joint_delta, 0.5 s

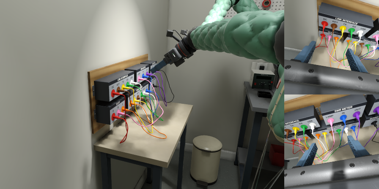R joints 143 23 -125 128 -112 62 109, 686 -1 1158, 78 0 -62, 0 -100 0, 80. L joints 134 63 -117 135 -118 70 78, 684 269 1158, 78 0 -62, 0 -100 0, 80. Torso joints 583. Base. Camera 424 1116 1321, 34 -89 -30, -93 -36 1

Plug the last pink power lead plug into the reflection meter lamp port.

done
